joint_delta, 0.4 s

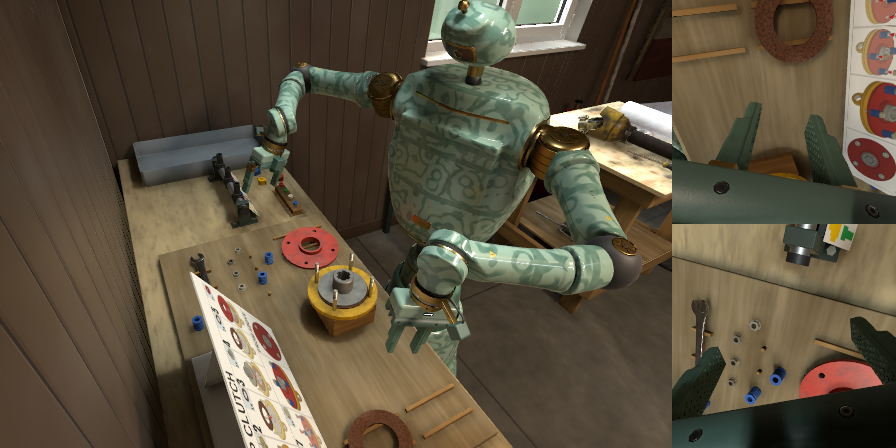R joints 57 85 -61 127 92 -95 -23, 395 -418 198, 29 -17 -94, -95 -13 -27, 110. L joints 83 42 -77 90 107 -101 -50, 559 223 215, 20 -8 -98, 77 -61 21, 40. Torso joints 384. Base. Camera 988 414 832, -60 -52 -61, -69 72 5

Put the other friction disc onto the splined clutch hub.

R500500500500500499500500 L401483505356405621478500 B500500500
